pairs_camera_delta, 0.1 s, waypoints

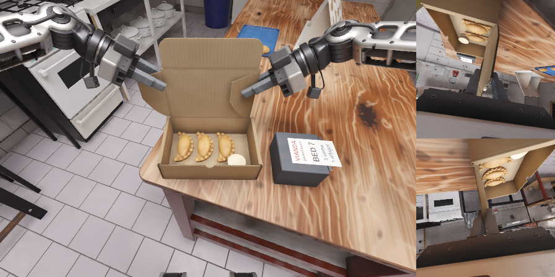R 95 -118 479, -82 36 45, 0 78 -62, 7. L -111 -137 463, 82 36 44, 1 -78 62, 26. Base. Head 0 52. Camera 473, 0 -62 -78

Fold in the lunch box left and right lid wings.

R: position x=-1 y=+1 z=+0 rotation rx=+0.0 ry=+0.3 rz=-0.2 grip=+1 | L: position x=-52 y=+5 z=+8 rotation rx=-0.1 ry=+0.0 rz=-0.1 | base forward=+0 left=+0 turn_left=+0.0 | head pan=+0.0 tilt=-0.1
